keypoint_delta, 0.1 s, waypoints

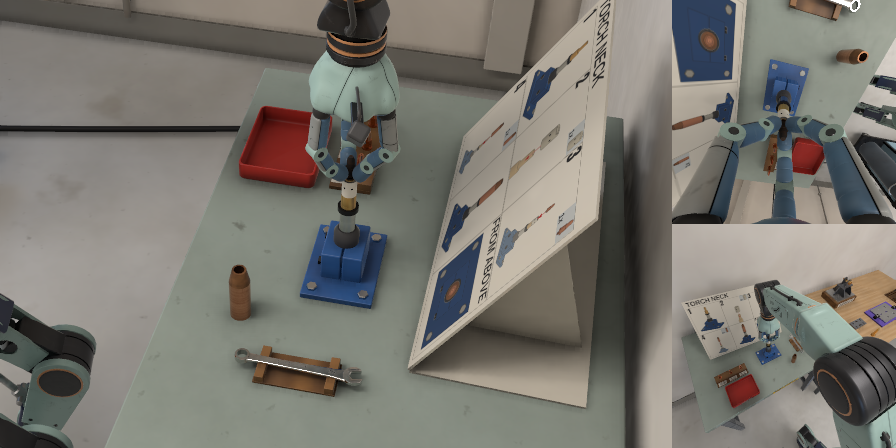R 42 750 895, 0 100 0, -88 0 47, 7, tips 0 -12 146, 9 6 146, -9 6 147. Camera 907, 2 68 73, 100 -4 0

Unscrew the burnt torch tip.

R499500500494500484508500514t500497500i503502500m497502500
